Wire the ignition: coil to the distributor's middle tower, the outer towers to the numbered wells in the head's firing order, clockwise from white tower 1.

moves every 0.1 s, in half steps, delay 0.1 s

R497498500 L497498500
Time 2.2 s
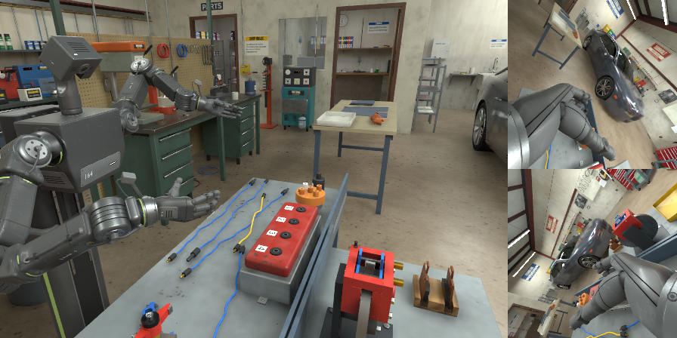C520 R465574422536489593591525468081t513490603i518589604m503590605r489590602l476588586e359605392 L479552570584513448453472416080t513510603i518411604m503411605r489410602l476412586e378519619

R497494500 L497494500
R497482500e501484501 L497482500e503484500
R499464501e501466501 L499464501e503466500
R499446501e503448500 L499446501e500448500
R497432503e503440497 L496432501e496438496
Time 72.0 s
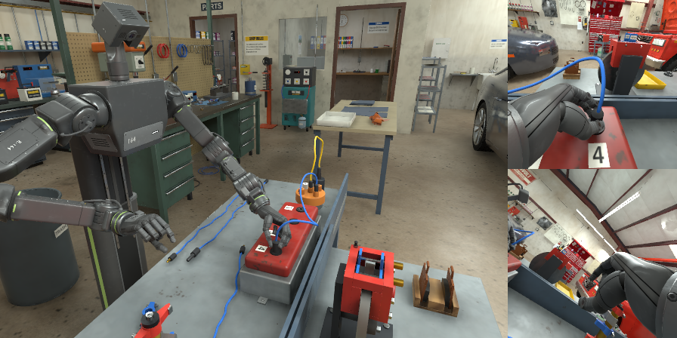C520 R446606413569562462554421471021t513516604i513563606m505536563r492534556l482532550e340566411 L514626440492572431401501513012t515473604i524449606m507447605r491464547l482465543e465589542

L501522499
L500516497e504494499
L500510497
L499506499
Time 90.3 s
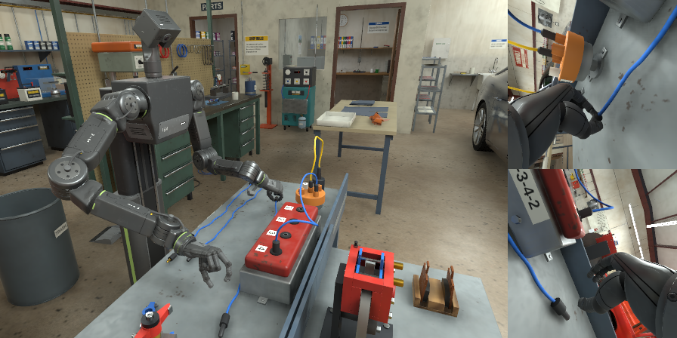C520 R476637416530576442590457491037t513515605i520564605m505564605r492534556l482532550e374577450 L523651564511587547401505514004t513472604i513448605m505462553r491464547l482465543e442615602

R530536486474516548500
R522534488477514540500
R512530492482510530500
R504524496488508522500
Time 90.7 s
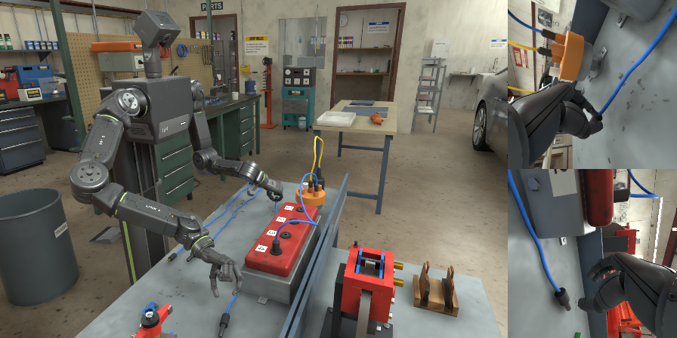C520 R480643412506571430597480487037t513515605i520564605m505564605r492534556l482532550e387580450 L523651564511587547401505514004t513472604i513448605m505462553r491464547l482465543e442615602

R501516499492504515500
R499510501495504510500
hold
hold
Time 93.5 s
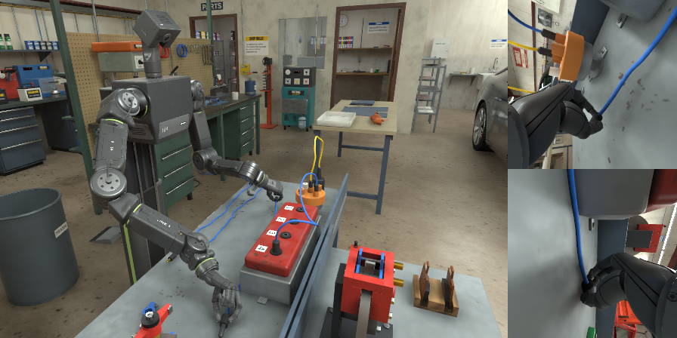C520 R479657406497567426598487485018t513523605i520555605m505554605r492534556l482532550e396588456 L523651564511587547401505514004t513472604i513448605m505462553r491464547l482465543e442615602

Rt500502499i500498500m500499499
Rt501510497i499497499m500496498r500500499l501501499
Rt501517495i499494498m500492498r500500497l501500498
Rl501500498
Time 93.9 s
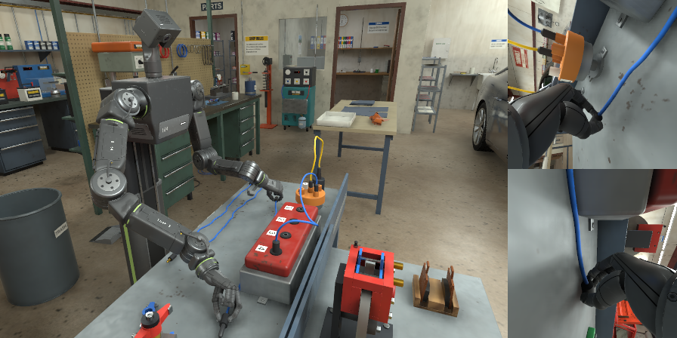C520 R479657406497567426598487485016t513524604i520553606m505553605r492534555l482533550e396588456 L523651564511587547401505514004t513472604i513448605m505462553r491464547l482465543e442615602

Rt501513496r500500497l501500498
R496496504i499493498m499493497l501500498 L499494501
R491488508r500500498l500500498 L499484499499502499500
R484474515501500499500r500500498l500500498 L497466494496502496500
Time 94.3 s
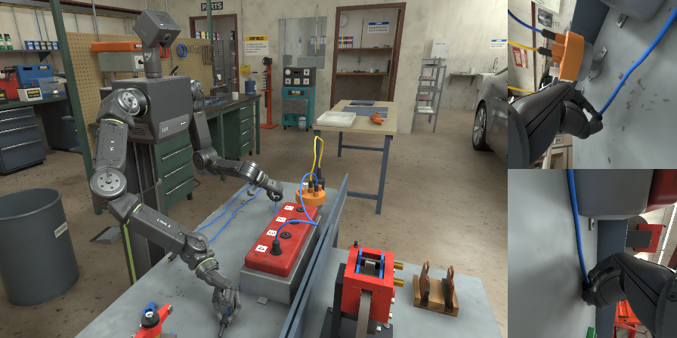C520 R479657406497567426598487485012t513527604i520552605m506552605r492534552l483533547e396588456 L523651564511587547401505514004t513472604i513448605m505462553r491464547l482465543e442615602

R475458523503498494500 L496446490495504494500e488498490
R466440537505498490500r500500498l500500498 L493428493489506488500e483500502
R460424548508498482500t501512496m500493497r500500498l500501498 L490414498481510479500e476504524
R460414561514500474500t501514496i499493498m500492497r500501498e422442468 L488412511472514469500
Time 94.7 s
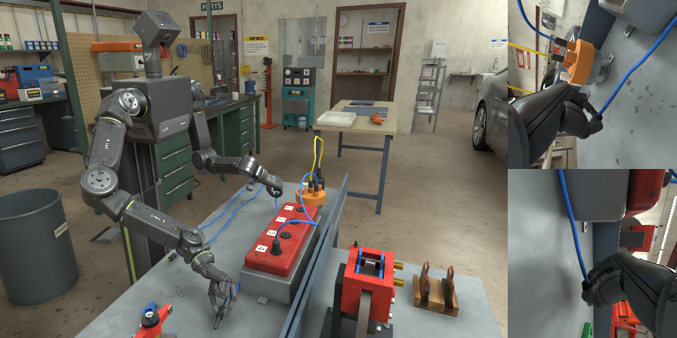C520 R476652409499568427598485485012t513527604i520552605m505551605r492533550l482533545e389584453 L522644562515588544402509516004t513472604i513448605m505462553r491464547l482465543e441615601

R466408572519500461500t502516495i499492497m499491496e425442474 L486414523465518462500e465508581
R474408578525500453500t502517494l500501499 L487420533461518457500e464504603
R479412581528500447500r500501499 L487424536458520454500e458498606
R482416581528500445500 L487426536458520454500e449494598
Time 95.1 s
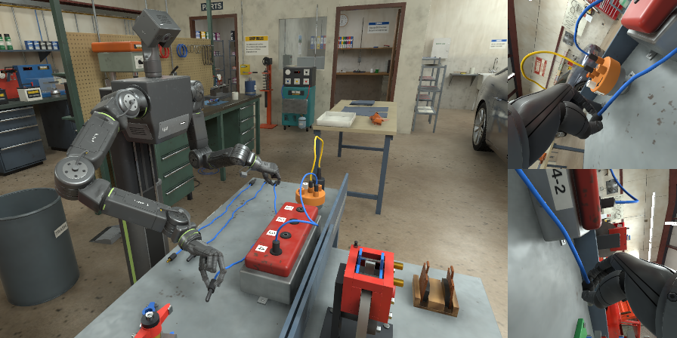C520 R471640418510573432595472484011t513527604i520551605m505550605r492534548l482534543e377575448 L521632564532590530406527520004t513472604i513448605m505462553r491464547l482465543e435616613

R482418581528500445500 L486428535458520454500
R482418578528500445500 L489426535458520454500
R484418580528500445500t501516494r499501499l500501500 L493428534455522457500
R486420580529502446500 L509440527453522472500
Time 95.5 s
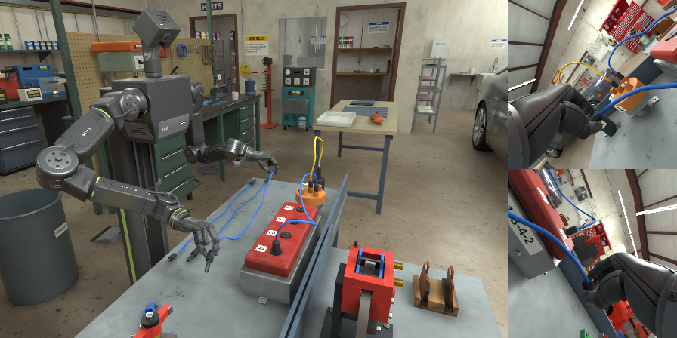C520 R468625433535576445581446476010t513528604i520551605m505550604r492535547l482534543e368568447 L520618569558581501420557520004t512472604i513448605m505462553r491464547l482465543e427615628

R494422579531502448500 L535460514453524496500
R515432573536504453500 L561480501455524519500
R545448561545508467500 L577494492459524535500e625470559
R574464551552510480500 L584500488461524544500e635460556
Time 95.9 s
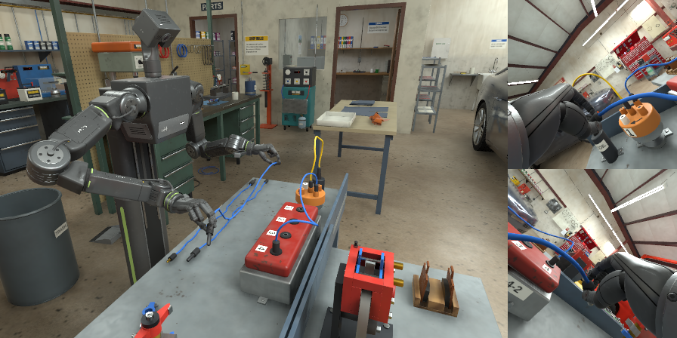C520 R467612445556571458562430465010t512528604i520551605m505550605r491536547l481535543e365565447 L524610570562574474427567514004t511472604i513448605m505462553r491464547l482465543e430612639

R593474545557510491500e560570515 L586502487462524548500
R601480543558508496500e577570516 L584504485464524549500t504482493i503519492
R604482540560508497500e590564518 L583504487464526549500
R606484539561508498500 L583504487462526548500
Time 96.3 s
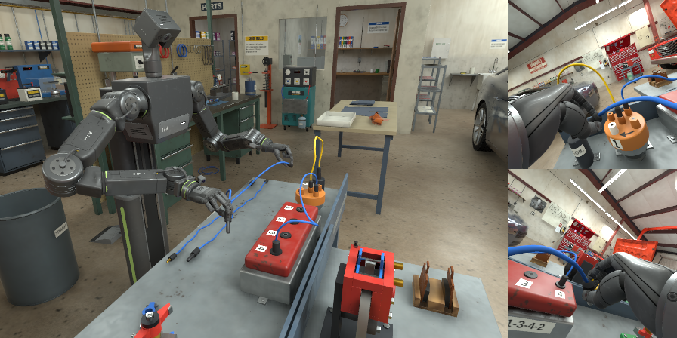C520 R481608453560577477554440441010t512528604i520551605m505550605r491536547l481535543e373576450 L537611567538578450414549512004t511472604i513448605m505462553r491464547l482465543e452605647

R606484539561508498500 L583504487462524548500
R604486537559508500500 L584506485462524548500
R605490532559508500500 L587508486464522549500e608422482
R601498522557506500500 L584508483465520545500t505482494
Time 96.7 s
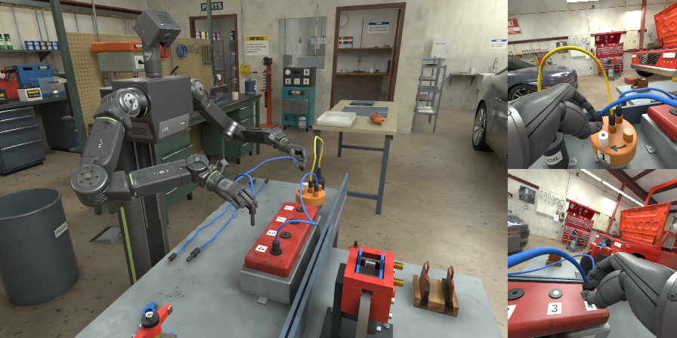C520 R499606460560580501550463421010t512528604i520551605m505550605r491536547l481535543e389585454 L549613563508572431405527518004t511472604i513449605m505462553r491464547l482465543e471592650

R592512506551506499500 L578508472468518540500
R577522489543506499500 L561506463473516533500
R560530477534506499500 L544506457478514526500
R542528475526504498500e539498510 L530504462484510520500
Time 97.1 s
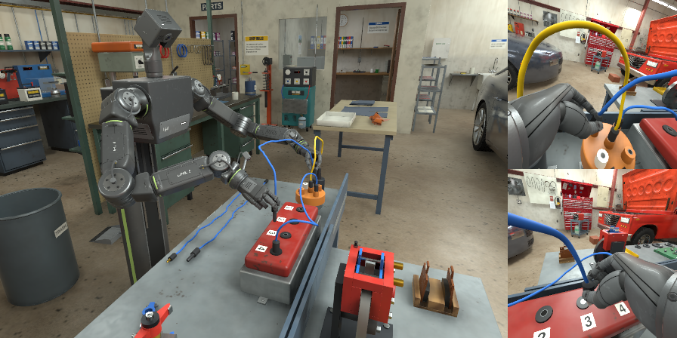C520 R515607463560577522547488413010t512528604i520551605m505550605r491536547l481535543e403589458 L562614559484558420403508525004t513473604i513449605m505462553r491464547l482465543e484587640

R528524480516504499500 L520504471488506514500
R516514485510502499500 L511502482492504510500
Rt502513496i498494498m500493497
Rt501510497i499495498m500494497
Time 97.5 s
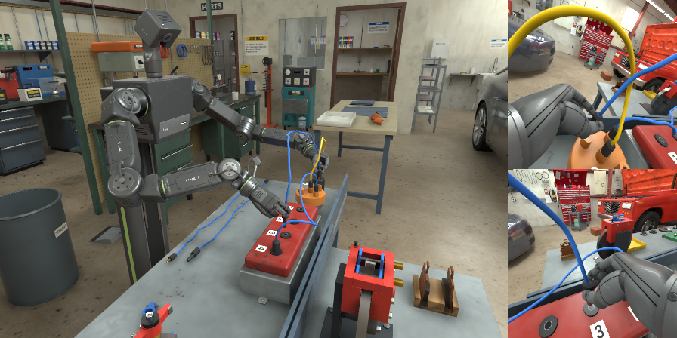C520 R521611460561573530545499411010t512528604i520551605m505550605r491536547l481535543e408589460 L566615553475549417404501529004t513473604i513449605m505462553r491464547l482465543e488587629

hold
hold
hold
hold
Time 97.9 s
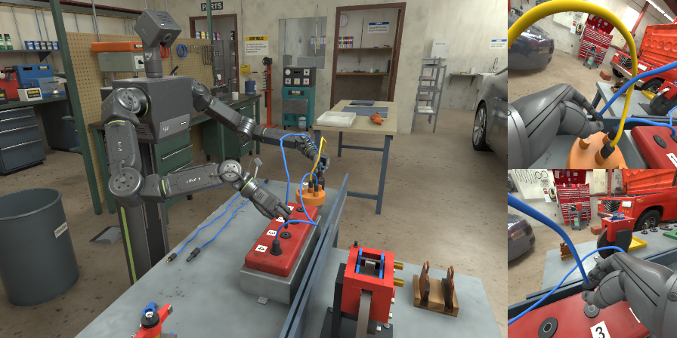C520 R522612460561573531545500411011t512527604i520551605m505550604r491536547l481535543e409589460 L567615553474548416405500530004t513473604i513449605m505462553r491464547l482465543e489587628

R497500500 L497498500
L496496498
R496500498 L494496497
hold
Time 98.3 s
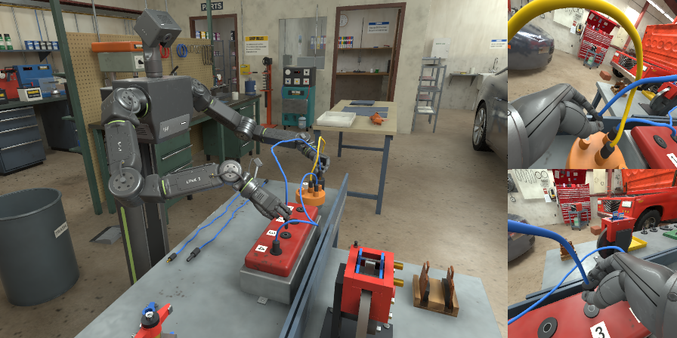C520 R522612459561573531545500411011t512526604i520551604m505550604r491536547l481535543e409589460 L567615553474548416404500530004t513473604i513449605m505462553r491464547l482465543e489587628

hold
hold
hold
hold
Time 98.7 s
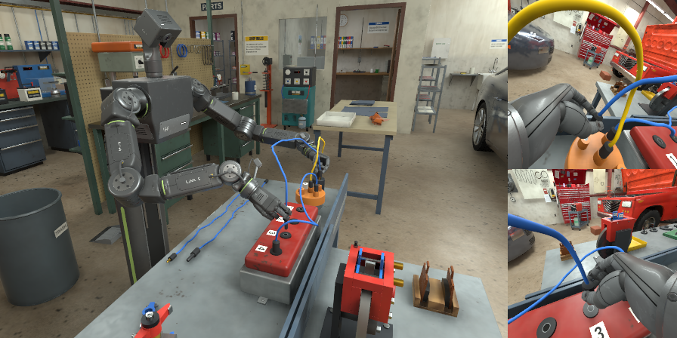C520 R521612459561573531545500411011t512526604i520551604m505550604r491536547l481535543e408589460 L566615552474548416404500530004t513473604i513449605m505462553r491464547l482465543e489587628

L499504501
L497508500t502481493i503518493
L497512500501500501500
L496516501
R499502501500500503500 L497518503
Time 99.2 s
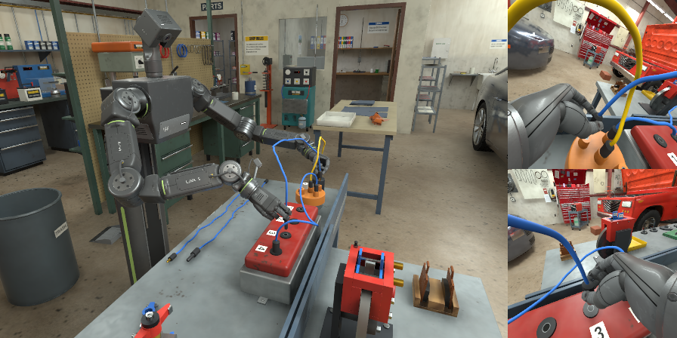C520 R521612459561573531545500411011t512526604i520551604m505550604r491536547l481535543e408589460 L566616552474548416405500530004t513472604i513449605m505462553r491464547l482465543e489587628

R499508501500500506500 L497518503501500501500
R499514501 L497516500
R499516501498500504500 L497514500
R499516501 L497512500
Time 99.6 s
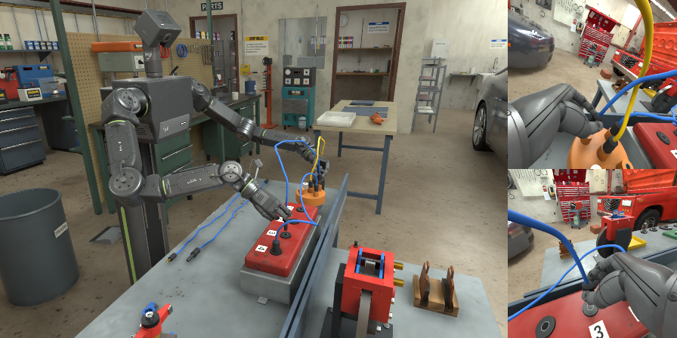C520 R521613459559574531545501411012t512526604i520551605m505550604r491536547l481535543e409589460 L566619552473549417405499530004t513472604i513449605m505462553r491464547l482465543e488588626

R497512500 L497510500
R497510500 L497508500
R497508500 L497508500
R497508500 L499508501
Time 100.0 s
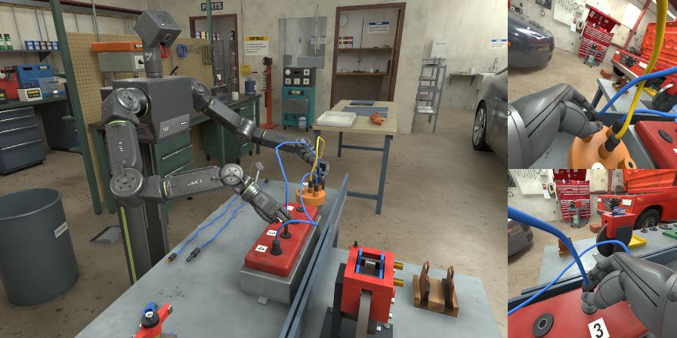C520 R522616459559575530545500411014t512525605i520551605m505551604r491536547l481535543e409590461 L566621552473549417405498530004t513472604i513449605m505462553r491464547l482465543e488588625

L499510501
R499504501 L497510500
R500502500 L497512500
hold
